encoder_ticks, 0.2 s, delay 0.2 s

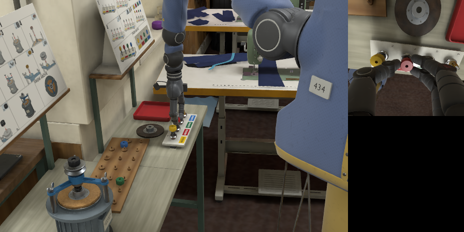R joints 8 125 -102 118 1 6 -138, -5 -819 81, -1 0 -100, -75 -66 1, 20, tips 0 -23 177, 15 20 178, -15 20 178. Torso joints 746. Base. Camera 1063 538 936, -55 -71 -44, -78 63 -4
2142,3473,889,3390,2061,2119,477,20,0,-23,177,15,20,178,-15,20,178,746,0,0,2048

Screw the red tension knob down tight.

2156,3474,886,3389,2048,2122,570,3,0,2,166,15,2,171,-15,2,171,746,0,0,2048
